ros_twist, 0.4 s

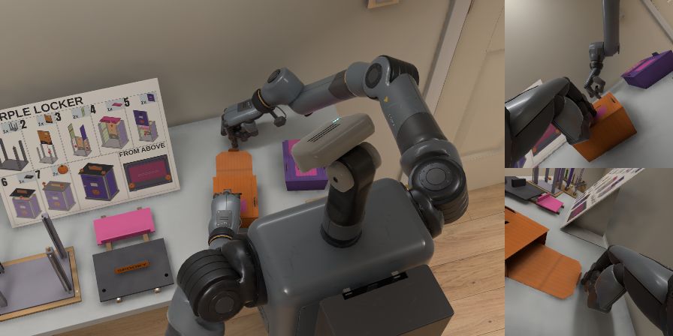R 616 -6 20, -11 13 -98, 38 92 8, 0, tips 23 44 81, 23 47 124, 6 44 75, -13 40 67. L 417 71 56, 60 -23 -77, -72 27 -64, 0, tips 23 -44 81, 24 -48 124, 6 -44 75, -13 -41 67. Camera -444 333 1526, 53 -19 -83, -35 -94 0

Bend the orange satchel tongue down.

right_twist: {linear: {x: -0.015, y: 0.018, z: 0.005}, angular: {x: -0.08, y: -0.23, z: 0.00}}
right_gripper: {position: 0.000}
right_thumb: {thumb_x: 0.000, thumb_y: 0.000, thumb_z: 0.000}
right_index: {index_x: 0.000, index_y: 0.000, index_z: 0.000}
right_middle: {middle_x: 0.000, middle_y: 0.000, middle_z: 0.000}
right_ring: {ring_x: 0.000, ring_y: 0.000, ring_z: 0.000}
left_twist: {linear: {x: 0.000, y: 0.000, z: 0.000}, angular: {x: 0.00, y: 0.00, z: 0.00}}
left_gripper: {position: 0.000}
left_thumb: {thumb_x: 0.000, thumb_y: 0.000, thumb_z: 0.000}
left_index: {index_x: 0.000, index_y: -0.006, index_z: 0.000}
left_middle: {middle_x: 0.000, middle_y: 0.000, middle_z: 0.000}
left_ring: {ring_x: 0.000, ring_y: 0.000, ring_z: 0.000}
